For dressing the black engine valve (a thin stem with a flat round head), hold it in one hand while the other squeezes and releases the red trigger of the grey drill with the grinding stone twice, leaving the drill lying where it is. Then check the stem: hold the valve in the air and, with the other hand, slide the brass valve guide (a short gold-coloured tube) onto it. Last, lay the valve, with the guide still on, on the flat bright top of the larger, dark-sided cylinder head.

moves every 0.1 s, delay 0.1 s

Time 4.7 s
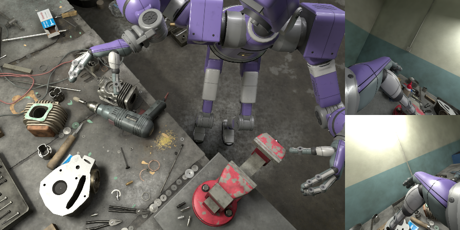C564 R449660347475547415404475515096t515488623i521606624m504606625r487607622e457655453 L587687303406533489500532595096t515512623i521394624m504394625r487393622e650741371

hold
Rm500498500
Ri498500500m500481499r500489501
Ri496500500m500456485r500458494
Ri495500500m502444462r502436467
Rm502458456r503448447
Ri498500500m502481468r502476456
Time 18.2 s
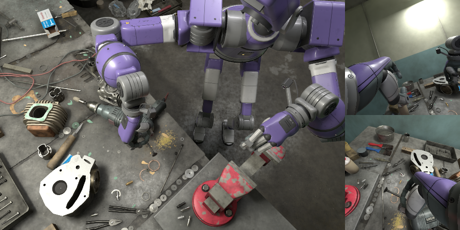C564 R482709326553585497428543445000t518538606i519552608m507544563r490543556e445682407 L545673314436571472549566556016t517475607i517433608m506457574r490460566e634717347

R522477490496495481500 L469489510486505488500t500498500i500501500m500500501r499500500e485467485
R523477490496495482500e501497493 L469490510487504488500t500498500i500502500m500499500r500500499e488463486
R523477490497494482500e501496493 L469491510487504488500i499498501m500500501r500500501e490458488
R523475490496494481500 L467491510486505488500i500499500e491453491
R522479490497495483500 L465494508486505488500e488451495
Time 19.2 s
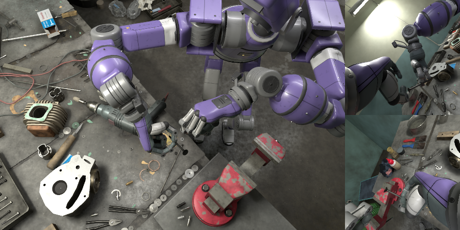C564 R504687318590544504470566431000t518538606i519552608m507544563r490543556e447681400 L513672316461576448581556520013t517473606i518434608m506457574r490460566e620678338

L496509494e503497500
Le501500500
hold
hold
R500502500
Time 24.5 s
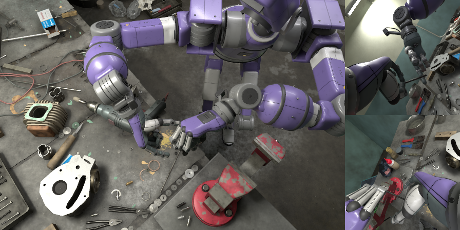C564 R498688322590544505471566430058t515498624i515597625m507544574r490541566e445681405 L507682310466571439581556520000t518463606i521448608m506455563r490457556e617676338

R482511522492488508500t500501500i500498500m500500501r500499500 Lt501496498m500500501
R490510519491486509500
R495509516490485509500r500500501
R497508514490485509500
R498508513490486509500i500501500
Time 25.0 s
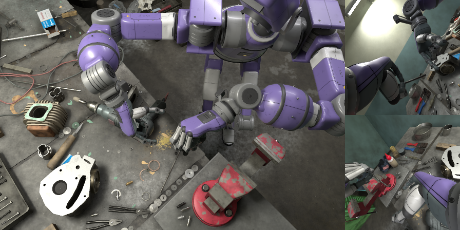C564 R489694333581557515480551416053t515500624i515593626m507544575r490540566e444681417 L507682310466571439581556520000t518463607i519448608m506455563r490457556e617676338

R498508512491486509500
R499508512491486509500
R498507512490486509500
R498507512490486509500
R499507512491486509500
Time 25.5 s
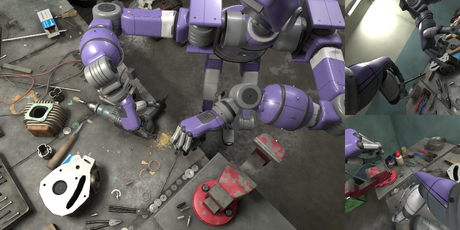C564 R487699340565572522497532405054t515500624i515594625m507544575r490540566e444681423 L507682310466571439581556520000t518464607i520449607m506455563r490457556e617676338

R499508512491485510500
R499507512490485510500
R499507512490486509500 Lt501495497i500503499r500500501
R499507512491486509500
R499507511491486509500
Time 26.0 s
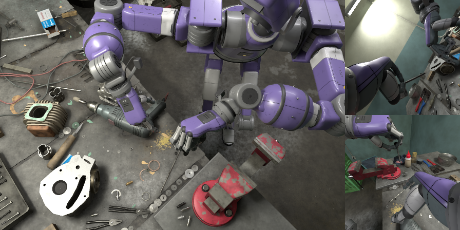C564 R485703347546586522519515403054t515500624i515594625m507544575r490540566e444680429 L507682310466571439581556520000t518464607i519449607m506455563r490457556e617676338

R499507512490485509500e502504512
R499507513491486509500
R499507513491486509500
R500507512491486509500
R500507512490486509500
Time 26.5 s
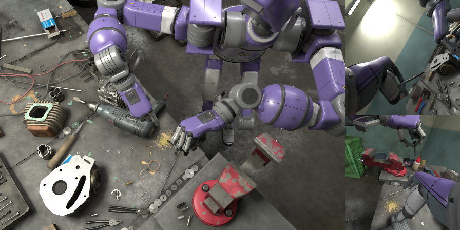C564 R484708353526595515542503409054t515500624i515594625m507544575r490540566e446681436 L507682310466571439581556520000t518464607i519448608m506455563r490457557e617676338

R499508513490486509500
R498508514490485509500
R499508514491485509500
R499509514491486509500
R498510514491486509500
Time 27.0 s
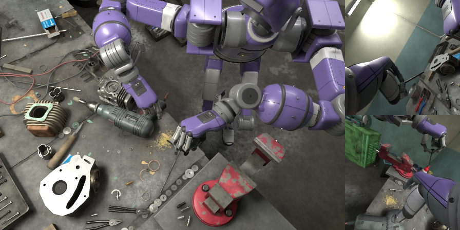C564 R482712359508600501565496424054t515500624i515594625m507544575r490540566e448682445 L507682310466571439581556520000t518464607i519448608m506455563r490457557e617676338

R498510515491486509500
R498511515491486509500
R497512515490486509500
R497513516490486509500e513512521
R497517516491485509500
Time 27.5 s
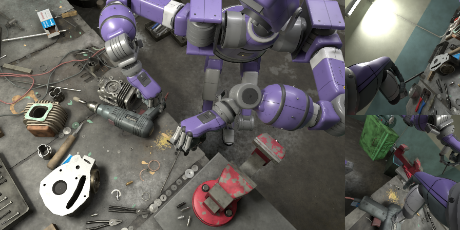C564 R480718366493598483582496444054t515500624i515594625m507544575r490540566e453684457 L507682310466571439581556520000t518464607i519448608m506455563r490457557e617676338

R496522515491486509500
R495531509494490506500
R497538501
R498535497
R500526497e498503498 Lt500495496
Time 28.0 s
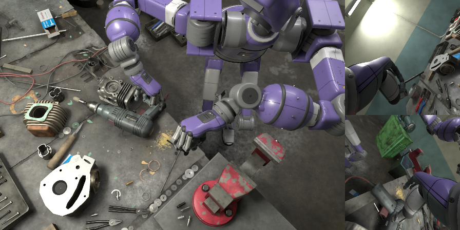C564 R478731371487594469592500461054t515500624i515594625m507544575r490540566e458689465 L507682310466571439581556520000t518464607i519448608m506455563r490457557e617676338

R501513499
hold
R500501500
hold
hold
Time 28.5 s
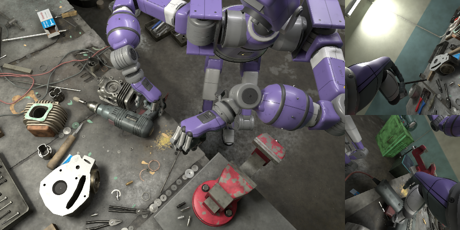C564 R478738370487594469592500461054t515500624i515594625m507544575r490540566e458690465 L507682310466571439581556520000t518463605i519448609m506455563r490457557e617676338

Lt500496499i501505497
R500499501
hold
hold
R499506499
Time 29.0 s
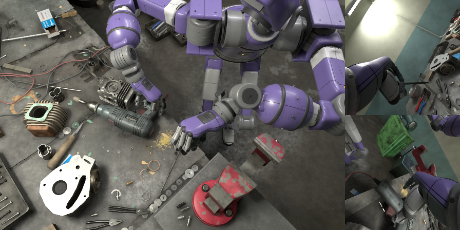C564 R478738371487594469592500461054t515500624i515594625m507544575r490540566e458690465 L507682310466571439581556520000t517462605i519447609m506455563r490457557e617676338

R499513499
R499518499
R499519498
R499516498 Lt500497499i501506495
R499512499
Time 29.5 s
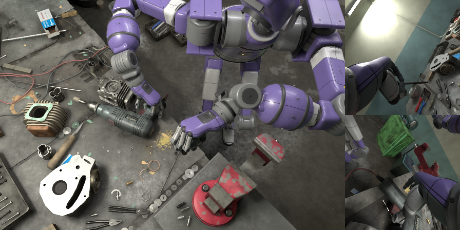C564 R478745370487594469592500461054t515500624i515594625m507544575r490540566e457689464 L507682310466571439581556520000t517462605i519447609m506455563r490457557e617676338

R499506499
R500502500500501500500
hold
hold
Rt500504500i500498500
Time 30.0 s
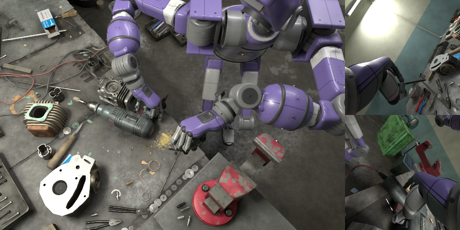C564 R477748370487594469592500460055t515499624i515594625m507544575r490540566e457689463 L507682310466571439581556520000t517464606i519448608m506455563r490457557e617676338

Rt500509500i500492500
Rt500513500i500489500
Rt500500501i500489500
Rt500502500i500499500
Rt501514500i501492500m500500498r500500499 Li501504498
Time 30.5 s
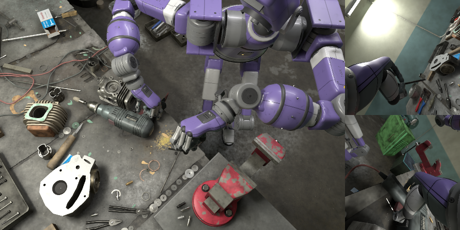C564 R477748370487594469592500460046t515503624i515584626m507544575r490540566e457689463 L507682310466571439581556520000t517464606i519448608m506455563r490457557e617676338

Rt501532497i502477497m500500497r500500497
Rt503545492i504462491
Ri504463490m500500497r500500497
Rt503542488i505458486m500500497r500500497
Rm500500497
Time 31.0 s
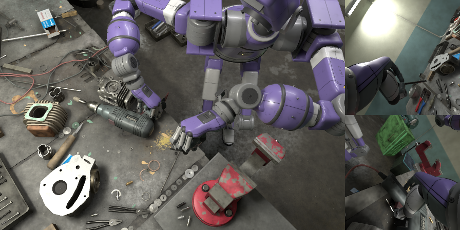C564 R477748370487594469592500460036t516511625i516580626m507544572r490540563e457689463 L507682310466571439581556520000t517464606i519448608m506455563r490457557e617676338

Rm500500497r500500497
Rt503537491i506464490m500500497r500501497
Rt503531494i506469493m500500497
Rt502525496i505475495m500500497r500501497
Rt501519497i503480497m500500497
